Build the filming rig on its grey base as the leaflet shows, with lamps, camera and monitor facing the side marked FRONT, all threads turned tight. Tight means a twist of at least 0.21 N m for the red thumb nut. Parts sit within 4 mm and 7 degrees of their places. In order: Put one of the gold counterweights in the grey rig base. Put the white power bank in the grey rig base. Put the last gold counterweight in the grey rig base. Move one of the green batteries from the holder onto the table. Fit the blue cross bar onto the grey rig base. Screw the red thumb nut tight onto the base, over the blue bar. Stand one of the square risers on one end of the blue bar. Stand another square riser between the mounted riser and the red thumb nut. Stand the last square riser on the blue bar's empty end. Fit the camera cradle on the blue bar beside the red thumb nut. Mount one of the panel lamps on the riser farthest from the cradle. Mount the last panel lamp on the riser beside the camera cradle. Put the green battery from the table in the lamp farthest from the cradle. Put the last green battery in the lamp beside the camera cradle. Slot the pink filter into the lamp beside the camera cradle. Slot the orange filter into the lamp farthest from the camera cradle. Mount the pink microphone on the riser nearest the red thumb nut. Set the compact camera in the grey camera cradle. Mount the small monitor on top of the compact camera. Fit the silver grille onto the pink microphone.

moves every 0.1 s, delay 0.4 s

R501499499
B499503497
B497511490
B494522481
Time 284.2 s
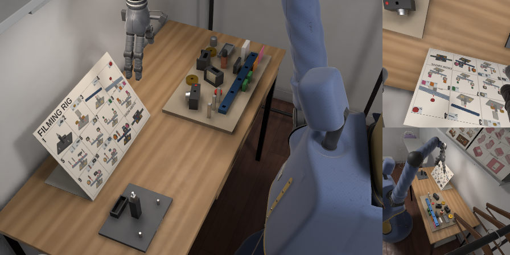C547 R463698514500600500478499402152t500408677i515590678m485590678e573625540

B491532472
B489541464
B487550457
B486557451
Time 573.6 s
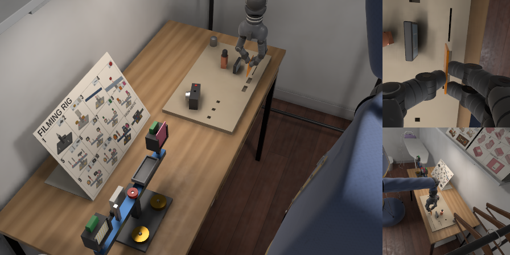C547 R556752574503600499591497459000t500489676i515510678m485510678e655634552

R474487453e478493503
R474487453499499500500e474490502
R475487453e472489501
R474486453e472491501
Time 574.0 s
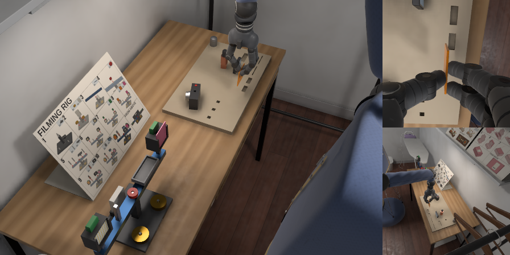C547 R544747554503600499591497458000t500489676i515510678m485510678e647630553

R474486453500500501500e470490500
R475487453
R474487453
R474487453e465491498
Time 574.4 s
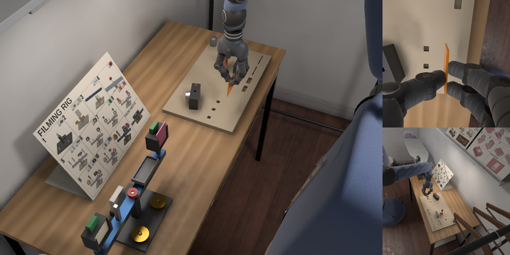C547 R533742534503600499591497459000t500489676i515510678m485510678e634625554

R474487454e462479493
R475486453e459471488
R474486453499499500500e460477488
R474486453e461486489
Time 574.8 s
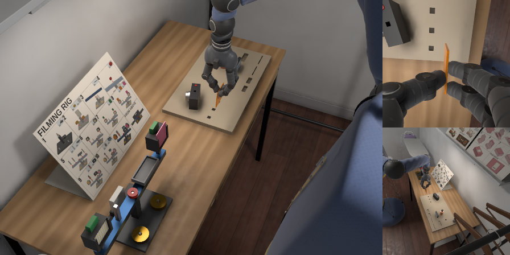C547 R523737516502600500591498459000t500489676i515510678m485510678e617619553

R475487454499500501500e462490489
R475487454e461491487
R475487454e459491484
R474487453
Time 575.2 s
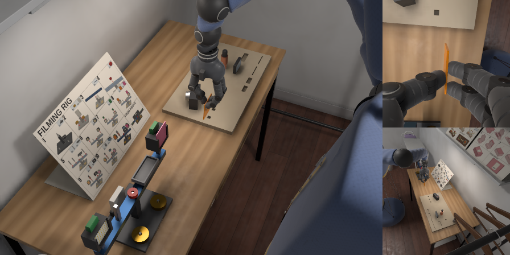C547 R511732496502600500592498460000t500489676i515510678m485510678e597608547

R474487453
R475487453500499500500e459491479
R474487453e460490477
R474487453e462492477
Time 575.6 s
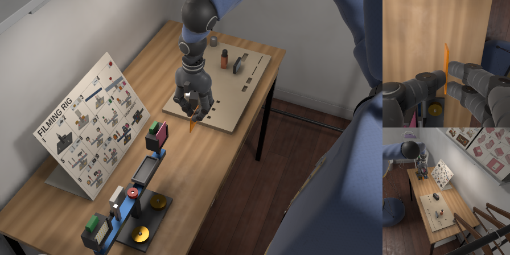C547 R500726476501600499591499460000t500489676i515510678m485510678e578603539

R475487453e463494476
R475487454500500501500e465494475
R474487454e465494472
R474487454e466494470
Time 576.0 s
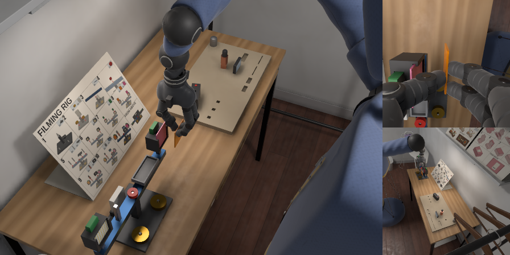C547 R487720453502600500592498460000t500489676i515510678m485510678e558598528

R474487453e467495469
R475487453e468496468
R475488454500499501500e470495467
R474487454e471496466
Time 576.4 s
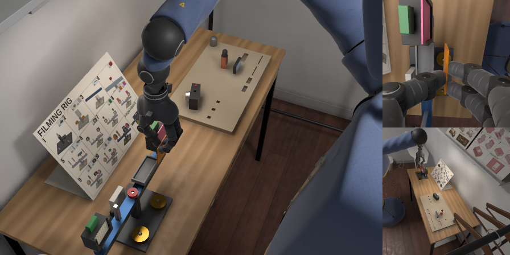C547 R476716435501600500592499460000t500489676i515510678m485510678e542594514

R474487453e472497464
R474487453e473497462
R474488453e475497461
R474488453e476498460
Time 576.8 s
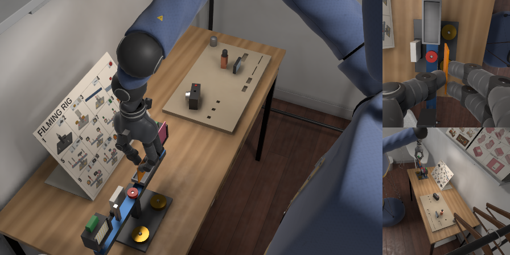C547 R465710415501600500592499461000t500489676i515510678m485510678e527591498

R475492454e477500460
R476497456e478503461
R481502465
R489507479
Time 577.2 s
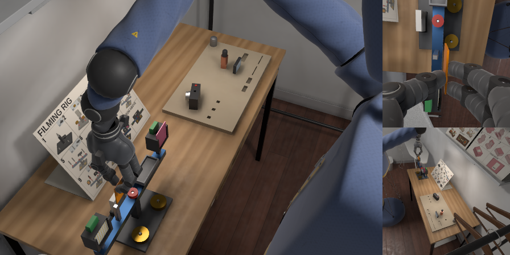C547 R453705395501600500592499461000t500489676i515510678m485510678e516589479

R496508491
hold
hold
hold
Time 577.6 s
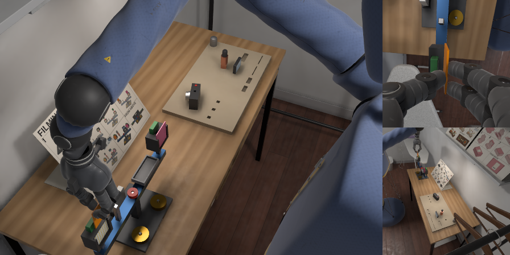C547 R445706380501600500592499461000t500489676i515510678m485510678e508591465

hold
hold
hold
R501500499
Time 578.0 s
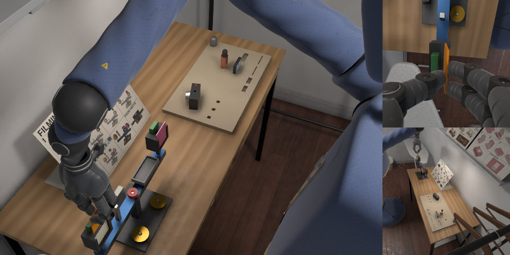C547 R445707379500600500592500461000t500489676i515510678m485510678e507592465

hold
hold
hold
R501496500499500498500
R501493500498500495500
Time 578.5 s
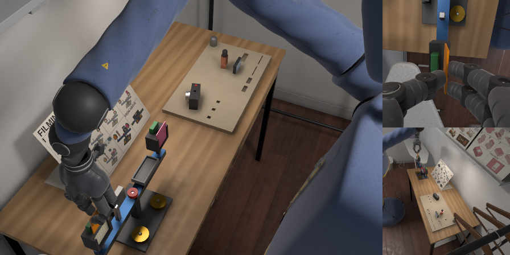C547 R445708379500600500592500461000t500489676i515510678m485510678e507592465

R500494500498500495500
R499496499499501497500
hold
hold
hold
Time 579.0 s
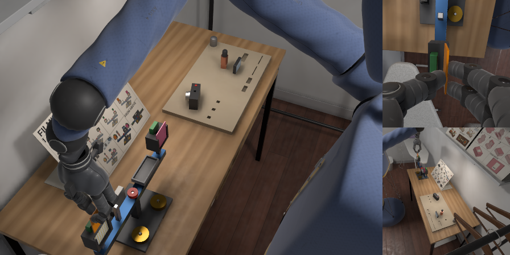C547 R445706380505600498592495461000t500489676i515510678m485510678e507592465

R501498500496499502500
R501498501493499504500
R502499502494500503500
R502499501496500502500
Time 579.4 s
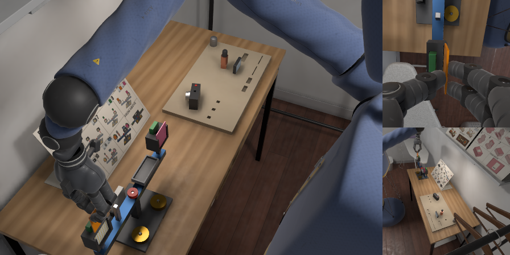C547 R445706379507600497592493461000t500489676i515510678m485510678e507592465

hold
R501499498
hold
hold
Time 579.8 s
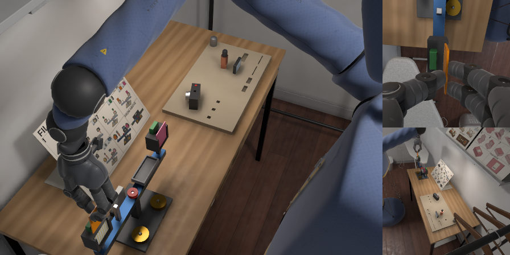C547 R445705380503599490592493462000t500489676i515510678m485510678e509596474

hold
R501500499499500500500
R501501499499501500500
R500503499
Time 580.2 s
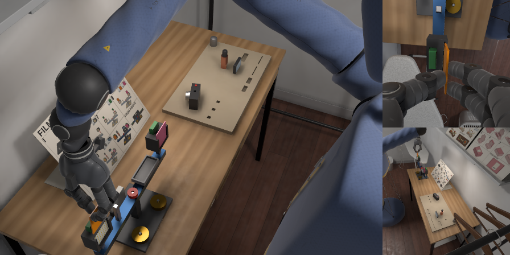C547 R445705380502599489592494462000t500489676i515510678m485510678e509596474

R500504499
R501504499
R501504499
R501505499
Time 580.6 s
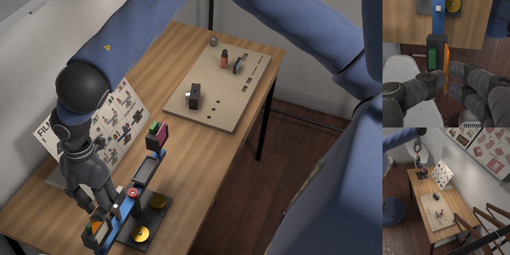C547 R445706380502599488592493461000t500489676i515510678m485510678e509597475

R501505499
R501504499
R500504499
R500505498
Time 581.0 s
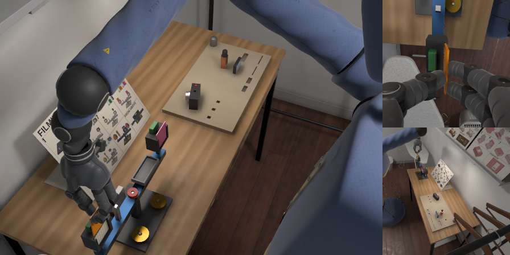C547 R445708380502599488592493461000t500489676i515510678m485510678e508598475

R501505498
R501497499
hold
hold
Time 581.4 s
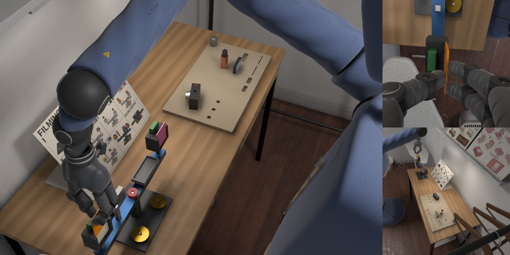C547 R445711380502599488592493461000t500489676i515509678m485510678e508600475

hold
hold
hold
R500501499
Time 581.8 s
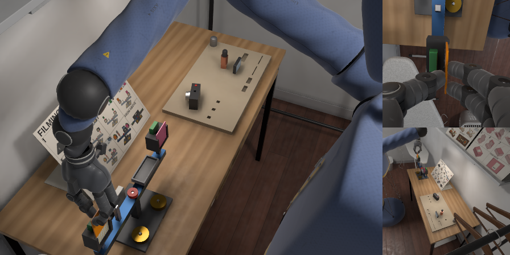C547 R445710380502599488592493461000t500489676i515509678m485510678e508599475

R500503499
R501505499
R501505499
R500499499
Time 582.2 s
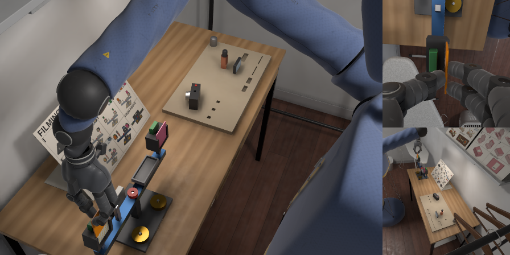C547 R445710380502599488592493461000t500489676i515509678m485510678e508600475

hold
R501500498
hold
hold
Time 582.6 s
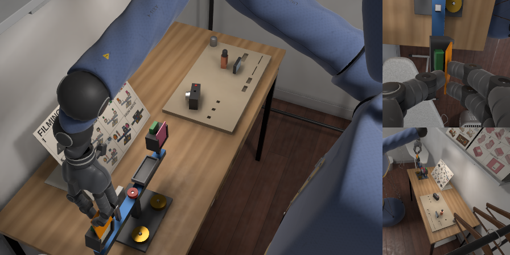C547 R445711380502599488592493461000t500489677i515509678m485510678e508600475

hold
R501496499
R501493499
R500491499
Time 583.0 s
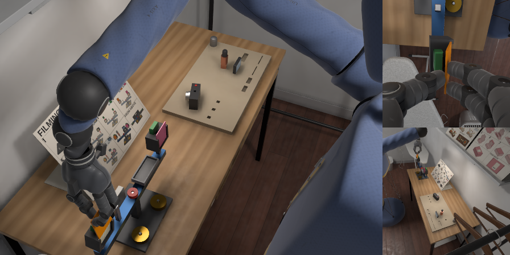C547 R445711380502599488592493461000t500489677i515509678m485510678e508600475

R500490499
R501490499
R501492499
R501495499
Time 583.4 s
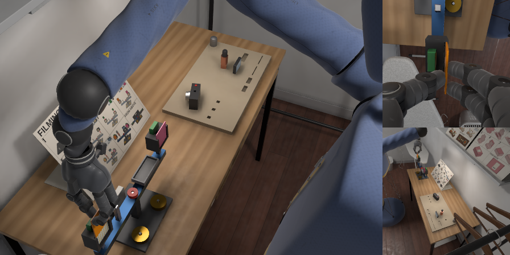C547 R445709380502599488592493461000t500489677i515509678m485510678e508599475

hold
hold
R500500497504501501500
R499502495508501501500
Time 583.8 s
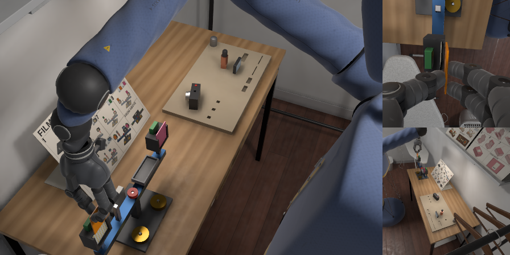C547 R445706380502599488592493461000t500489677i515509678m485510678e509597475

R499503492507500501500
R499505491
hold
hold
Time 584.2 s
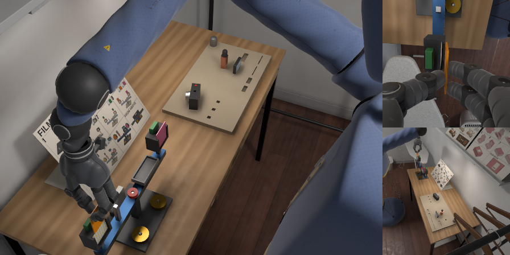C547 R445706380501600491592495460000t500489677i515509678m485510678e508595470

R501499500
hold
hold
hold
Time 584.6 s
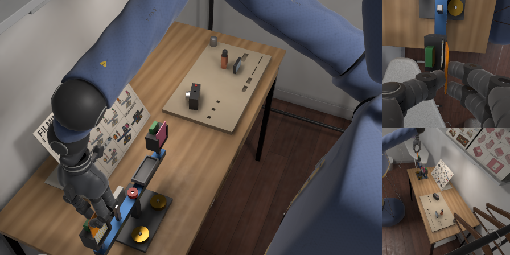C547 R444708378501600496592498460000t500489677i515509678m485510678e506595467

R498499500499500498500
R496500502498500496500
R495502503499500496500
R496503502499500498500
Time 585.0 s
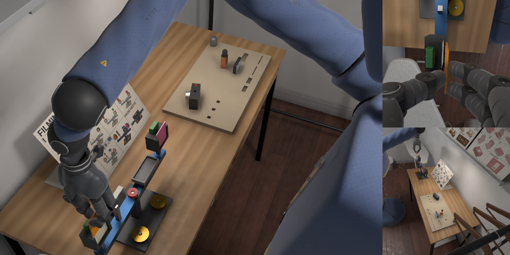C547 R444708377501600496592498460000t500489677i515509678m485510678e506595467

hold
hold
hold
hold
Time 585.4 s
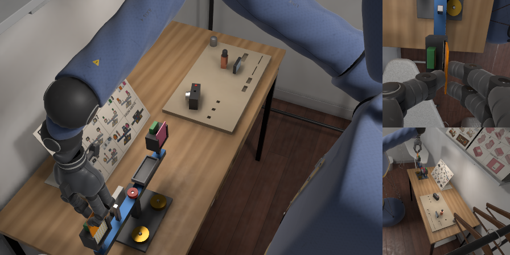C547 R442709379505600494592493460000t500489677i515509678m485510678e505597467

hold
R501500500
R501501500
R501503499
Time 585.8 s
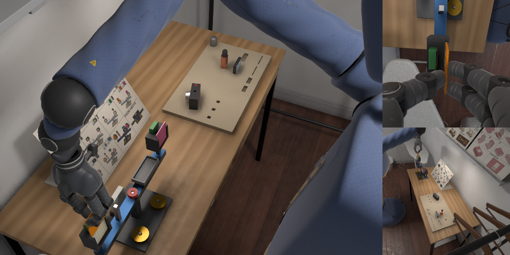C547 R442709379505600493592492461000t500489677i515509678m485510678e505597467

R501504499
R501504499
R501504498
R502504498501500501500
R503504498
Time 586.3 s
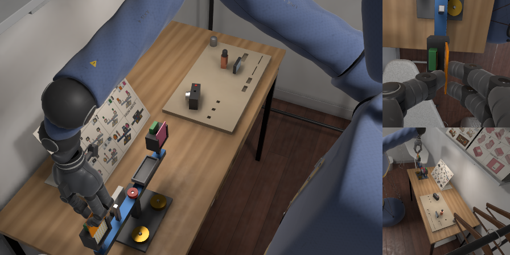C547 R442710379505600493592492461000t500489677i515509678m485510678e505598467

R503504498
R503505498501500501500
R503505499
R503504499501500502500
